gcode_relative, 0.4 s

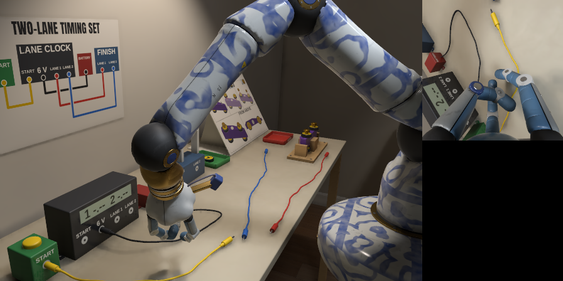R 478 199 80, 15 -46 -87, -27 83 -49, 21, tips 0 28 99, 12 7 146, -12 7 146. Base. Camera 130 744 475, 43 -85 -30, -89 -45 1

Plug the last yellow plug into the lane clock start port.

G91 G1 X-38.7 Y-48.7 Z-13.7 A-0.7 B0.0 C-20.2 S20.7
M100 (thumb) 0.0 -0.2 1.1
